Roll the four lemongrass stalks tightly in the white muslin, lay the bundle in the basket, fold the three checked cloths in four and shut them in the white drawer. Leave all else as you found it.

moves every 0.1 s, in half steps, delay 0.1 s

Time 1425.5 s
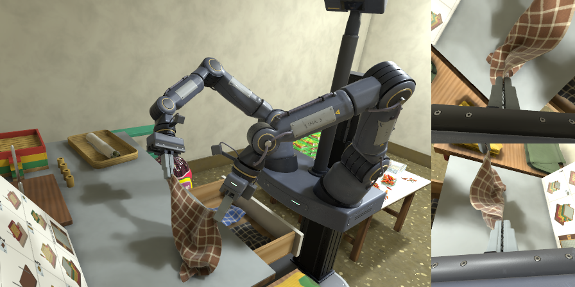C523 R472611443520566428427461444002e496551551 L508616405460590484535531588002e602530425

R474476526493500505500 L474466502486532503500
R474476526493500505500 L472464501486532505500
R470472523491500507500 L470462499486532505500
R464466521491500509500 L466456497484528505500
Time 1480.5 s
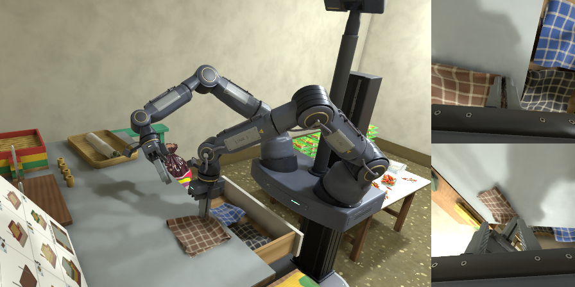C523 R469627462549565442511562578046e492558546 L500651453496600496580506560004e566549437

hold
hold
hold
L502488496503500506500
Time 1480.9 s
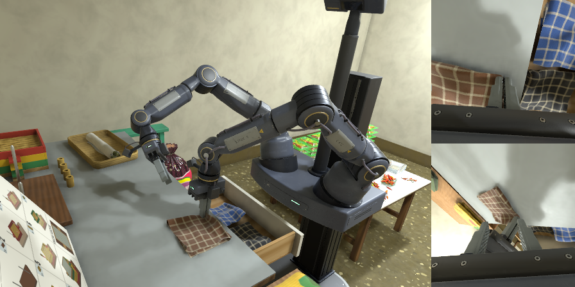C523 R469627462549565442511562578046e492558546 L500651453496600496580505560002e566549437

L503474494507500513500
L501458492510502519500
L501450492512504523500
L499450488512504525500
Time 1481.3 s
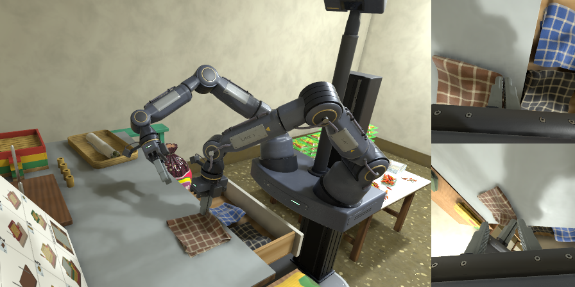C523 R469627462549565442511562578046e492558546 L500646452488599501579509560002e571545434

L499454486512504527500
L497460486510504527500
L497460486510506527500
L497464486510506527500
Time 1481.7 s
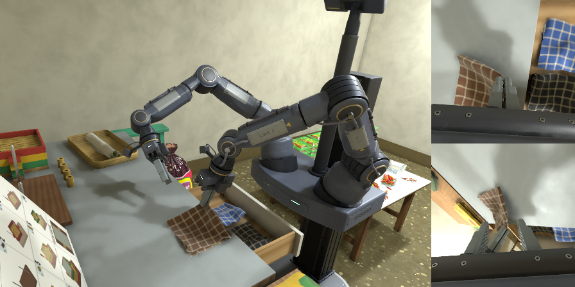C523 R469627462549565442511562578046e492558546 L499637449470595509578520559002e582540428

L499468486510504525500
L499476490506504519500
L501482494503502512500
L500490498501502506500
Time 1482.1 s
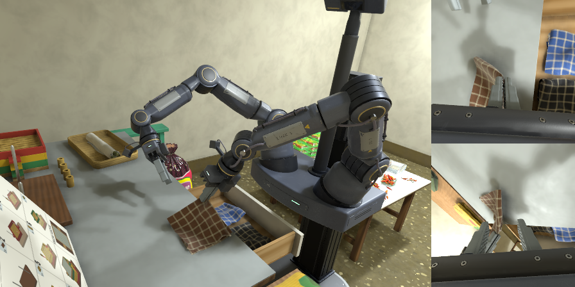C523 R469627462549565442511562578046e492558546 L499631446455588516576529558002e590538422

hold
hold
hold
hold
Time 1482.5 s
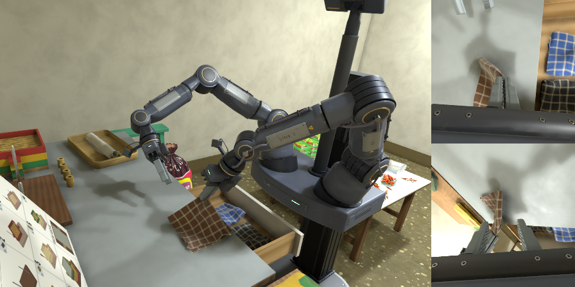C523 R469627462549565442511562578046e492558546 L498630446452586517576531557002e592538421

hold
hold
hold
L502500502
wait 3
R513502493500500498500
R524508484503500494500
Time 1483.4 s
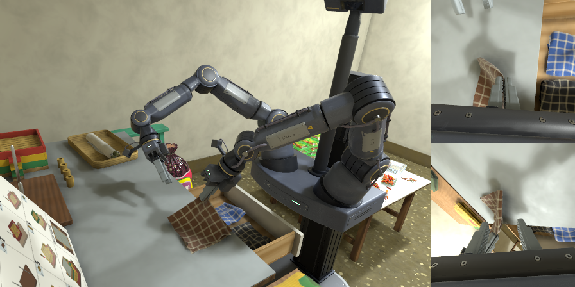C523 R469627462549565442511562578046e492558546 L498630446452586517576531557002e591538421

R537514473503500490500
R543518468503500488500
R547520466503500486500
R545518466503502486500
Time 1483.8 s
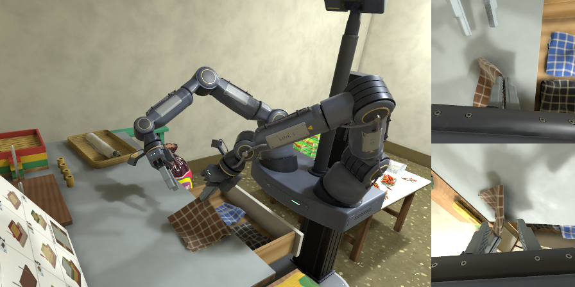C523 R476631456554562443515559579046e492559543 L498630446452586517576531557002e591538421

R543520466503502486500
R543522466503500490500
R541526468501500494500
R539530467
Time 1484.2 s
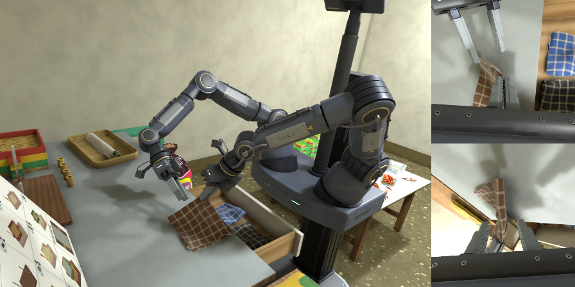C523 R485635449559559444521556580046e491562538 L498630446452586517576531557002e591538421

R533532469 L502498500
R533530471
R526520478
R517514486
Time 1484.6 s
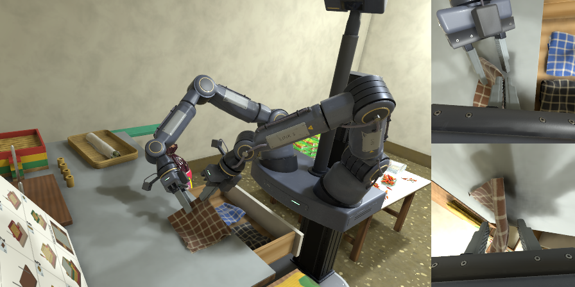C523 R492642443559558444521556580046e490565534 L498630446452586517576531557002e591538421

R507506495
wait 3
R502498500
R502498500500500500492
hold
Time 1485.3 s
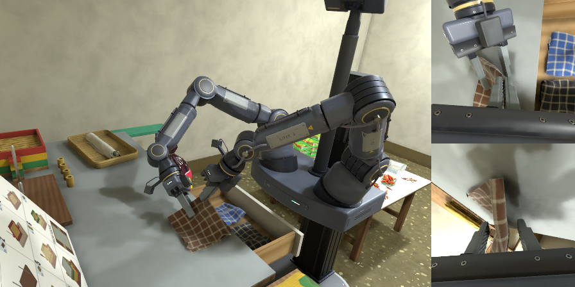C523 R493643441559558444521556580046e490566532 L498630446452586517576531557002e591538421

hold
hold
R502498500500500500492
hold
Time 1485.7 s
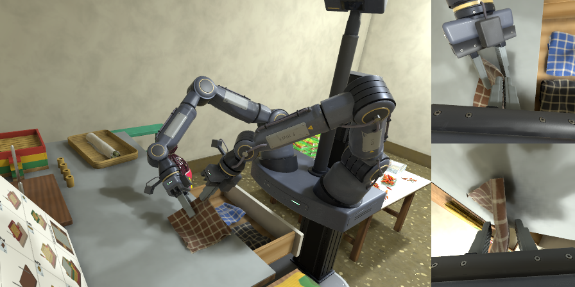C523 R493643441559558444521556580032e490566532 L498630446452586517576531557002e591538421

R502498502500500500492
hold
R502498500500500502492
hold
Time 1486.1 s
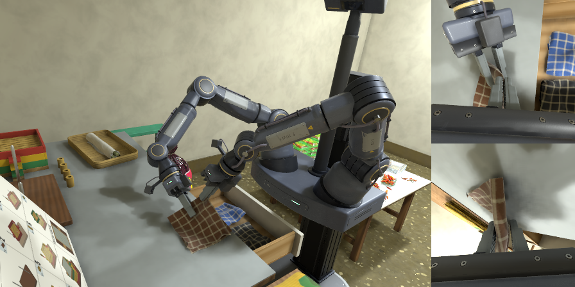C523 R493643442559558444521556580016e490566532 L498630446452586517576531557002e591538421

R502500500500500500494
hold
R502498502500500500497
hold
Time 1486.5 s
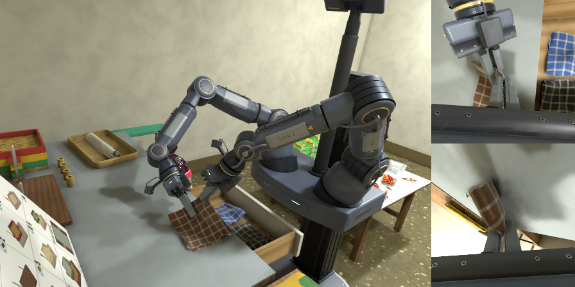C523 R493643441559558444521556580005e490566532 L498630446452586517576531557002e591538421

hold
R502500500
R502500500500500500497
hold
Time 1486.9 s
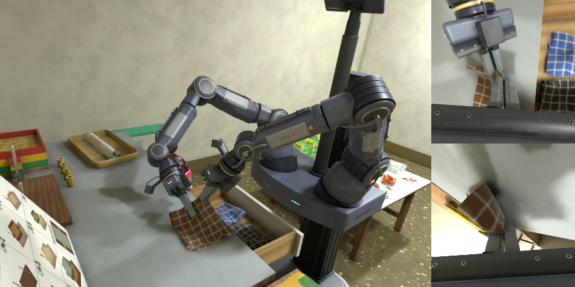C523 R493643441559558444521556580003e490566532 L498630446452586517576531557002e591538421

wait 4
L502498500500500500528
hold
hold
hold
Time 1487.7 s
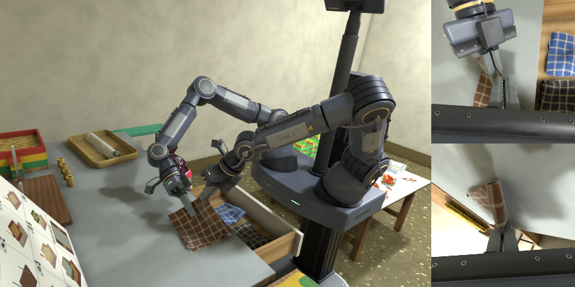C523 R493643441559558444521556580003e490566532 L498630446453586517576531557002e591538421

hold
hold
hold
hold
L512486497
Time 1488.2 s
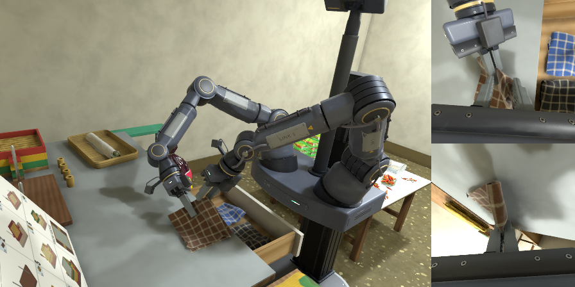C523 R493643441559558444521556580003e490566532 L498630446453586517576531557030e591538421

L525472494
R502494498497496508500 L539466488
R504490496497492514500 L546470482
R507486495496488522500 L550478477500498498500
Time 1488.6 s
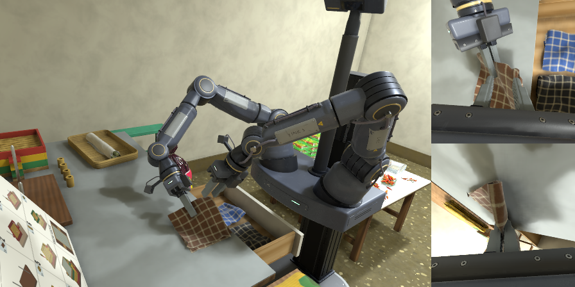C523 R493643441558560444518557580003e490566532 L504625444452586517576531557030e597535421

R507486493494486526500 L549486474498498496500
R507484493493484528500 L549490472
R507484493493482528500 L549490472498500496500
R509482493493482528500 L553492473498500496500
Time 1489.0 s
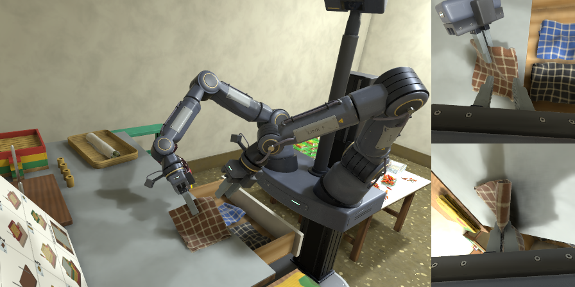C523 R494640440552567448498562578003e493561531 L514622439454587515576530558030e607532420

R505482492493484528500 L551492475498498496500
R507482493493484530500 L551492473498498496500
R505484492493484530500 L551492473498500496500
R507484491493482528500 L551490473498500496500
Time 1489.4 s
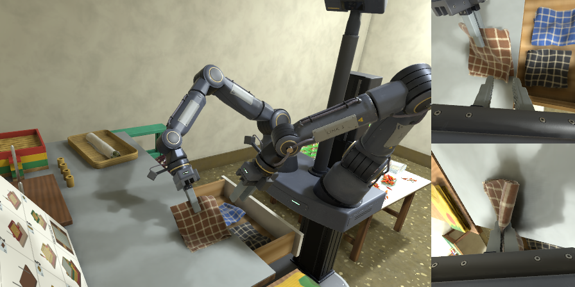C523 R495637438544575450476563574003e496555530 L524620433457589514576528558030e617529420

R505482492493482528500 L551490475
R507482493493484528500 L551492475498498496500
R507480491493486528500 L553492475
R511478489502488526500 L557492471498500496500
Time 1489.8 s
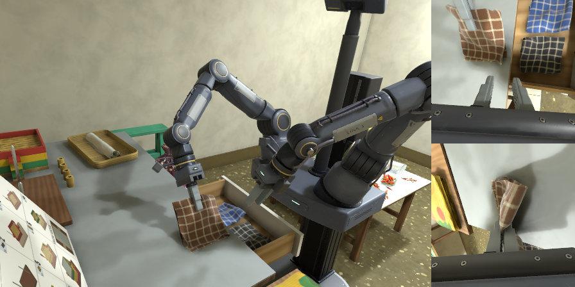C523 R496633436534580451455560567003e500550529 L535619427459590513577527558030e626527422

R513474489510492523500 L561496469501500494500
R519472490518498520500 L565498468501500494500
R521470488522502518500 L569498468503498494500
R523468488524502518500 L573498469503498492500
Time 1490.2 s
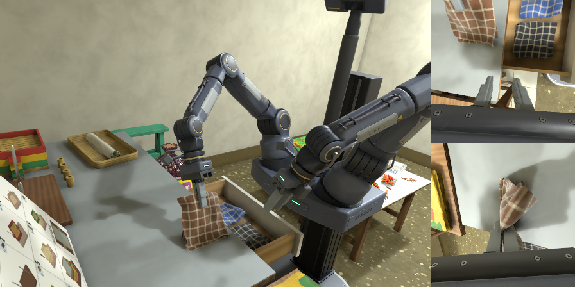C523 R499628433523588459444546569003e508543525 L548618421462592513578524558030e635525427

R523468488524502518500 L571498468501500492500
R521468490524502518500 L567500468501500494500
R519470490522502518500 L563500472501500494500
R515476493517502514500 L550500481
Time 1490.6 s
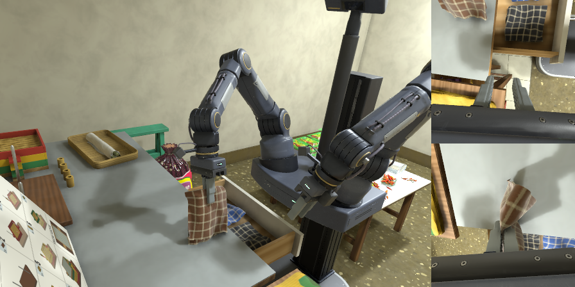C523 R504622430510596476440526576003e518537516 L562618414466593514578520559030e641522434

R511484495511502509500 L533498487500500496500
L516498495
hold
hold
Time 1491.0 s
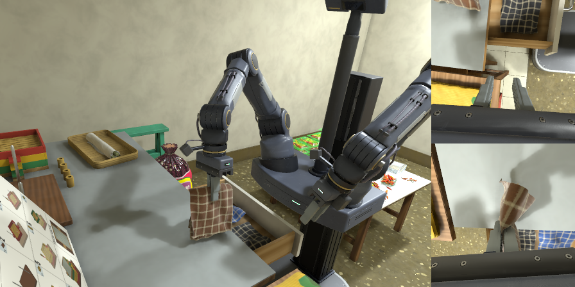C523 R506619429505598482440517578003e524536511 L568618411468594514579518559030e643521438

hold
hold
R502498502
R502498504
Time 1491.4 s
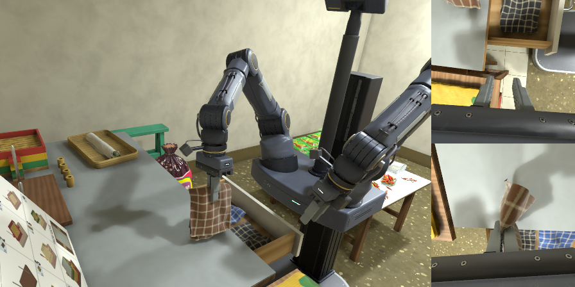C523 R506619429505598482440517578003e524536511 L568618411468594514579518559030e643521438

L500498502
hold
hold
hold
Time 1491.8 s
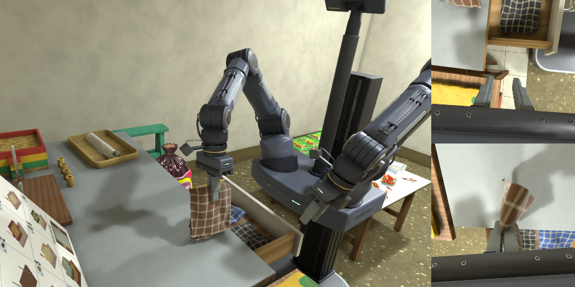C523 R506619429505598482440517578003e524536511 L568618411468594514579518559030e643521438

hold
hold
hold
hold
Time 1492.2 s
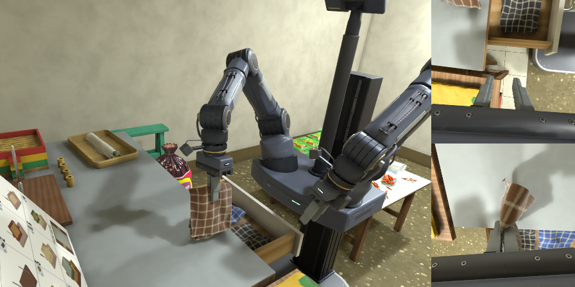C523 R506619429505598482440517578003e524536511 L568618411468594514579518559030e643521438

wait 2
R502498522502500502500
R506498543504500502500
R508496563506500505500
R511496575508500505500e507472551
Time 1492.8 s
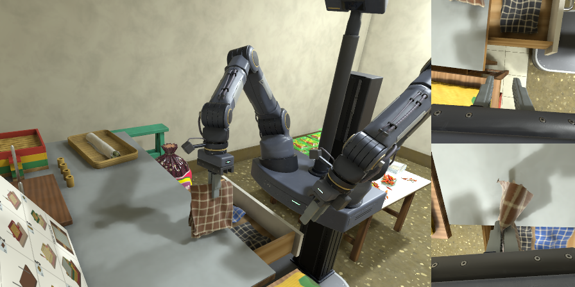C523 R506619435504599484440515578003e524534514 L568618411468594514579518559030e643521438

R513494581508500505500
R512496583508500505500
R510496583508500505500
R513496581508500505500
